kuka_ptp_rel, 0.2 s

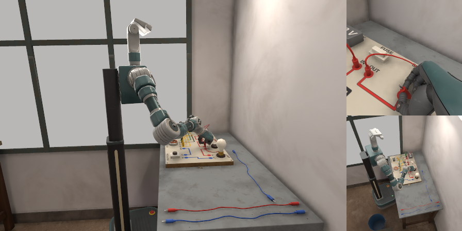R joints 14 47 -46 112 20 -48 67, 469 -100 842, 2 38 -92, 100 -6 0, 1, tips 19 34 107, 19 55 108, 6 45 63, -10 43 56, -22 42 50. Torso joints 788. Base. Camera -75 -1246 1323, 27 94 -22, 96 -28 -2

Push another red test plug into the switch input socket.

PTP_REL {A1 0.22, A2 0.50, A3 0.27, A4 0.99, A5 0.54, A6 -0.77, A7 0.06}
GRIP(0.0)
